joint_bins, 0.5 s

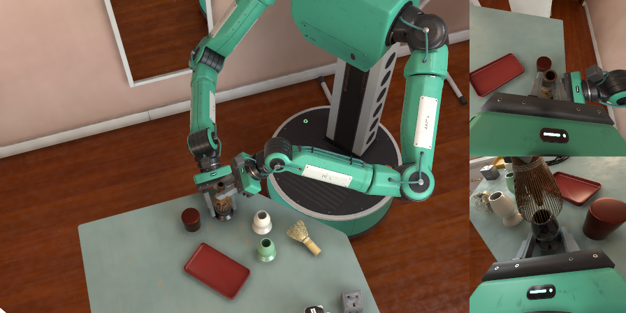R joints 38 20 -45 86 -120 43 -24, 698 12 17, 47 73 -49, 85 -53 0, 55. L joints 59 28 -61 99 46 -58 -157, 708 18 147, 60 -50 -63, -64 -77 0, 20. Torso joints 661. Camera 1274 614 1599, -39 -37 -84, -63 78 -4

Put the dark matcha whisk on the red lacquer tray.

128 128 128 128 128 128 128 118 132 120 132 89 98 128 156 0 128
